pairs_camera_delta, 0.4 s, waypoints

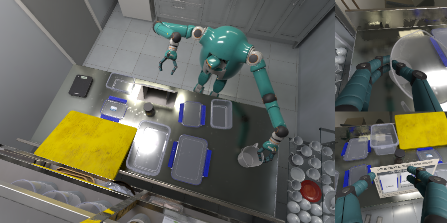R -7 -299 1242, -28 89 35, -93 -34 14, 70, tips 0 -44 146, 12 43 147, -12 43 147. L 637 326 1145, -28 86 44, -90 -39 19, 0, tips 0 7 145, 12 -6 146, -12 -7 146. Base. Camera 2246, -4 -35 -93

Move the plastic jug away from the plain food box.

R: position x=+0 y=+0 z=+0 grip=+1 thumb thumb_x=+0 thumb_y=-1 thumb_z=+0 index index_x=+0 index_y=+0 index_z=+0 middle middle_x=+0 middle_y=+0 middle_z=+0 | L: position x=+56 y=+11 z=+15 rotation rx=+0.2 ry=-1.6 rz=-3.6 thumb thumb_x=+0 thumb_y=-21 thumb_z=-13 index index_x=+0 index_y=+17 index_z=-9 middle middle_x=+0 middle_y=+18 middle_z=-9 | base forward=+0 left=+0 turn_left=+0.0
